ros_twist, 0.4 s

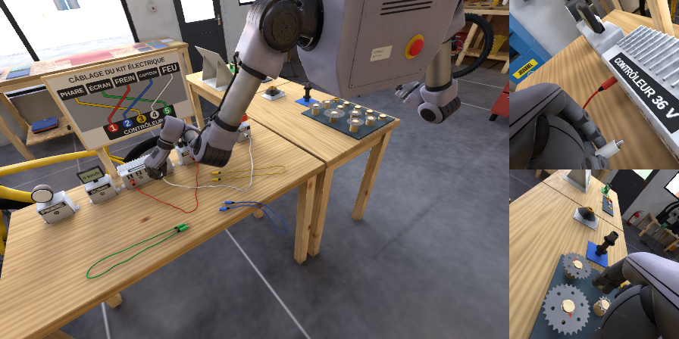R 400 -330 214, 0 2 -100, 100 0 0, 96, tips 15 -12 123, 26 105 124, 5 106 125, -16 106 122, -40 102 103. L 355 615 59, 2 0 -100, 30 -96 0, 6, tips 14 -33 125, 21 -55 126, 5 -54 125, -12 -43 55, -28 -40 51. Base. Camera -501 462 672, 74 -22 -63, -35 -94 -7

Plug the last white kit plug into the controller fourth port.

right_twist: {linear: {x: 0.000, y: 0.000, z: 0.000}, angular: {x: 0.00, y: 0.00, z: 0.00}}
right_gripper: {position: 0.096}
right_thumb: {thumb_x: 0.000, thumb_y: 0.000, thumb_z: 0.000}
right_index: {index_x: 0.000, index_y: 0.000, index_z: 0.000}
right_middle: {middle_x: 0.000, middle_y: 0.000, middle_z: 0.000}
right_ring: {ring_x: 0.000, ring_y: 0.000, ring_z: 0.000}
right_little: {little_x: 0.000, little_y: 0.000, little_z: 0.000}
left_twist: {linear: {x: 0.056, y: 0.021, z: -0.023}, angular: {x: 0.00, y: 0.02, z: 0.00}}
left_gripper: {position: 0.000}
left_thumb: {thumb_x: 0.000, thumb_y: 0.000, thumb_z: 0.000}
left_index: {index_x: 0.000, index_y: 0.000, index_z: 0.000}
left_middle: {middle_x: 0.000, middle_y: 0.000, middle_z: 0.000}
left_ring: {ring_x: 0.000, ring_y: 0.000, ring_z: 0.000}
left_little: {little_x: 0.000, little_y: 0.000, little_z: 0.000}
cmd_vel: {linear: {x: 0.000, y: 0.000}, angular: {z: 0.000}}
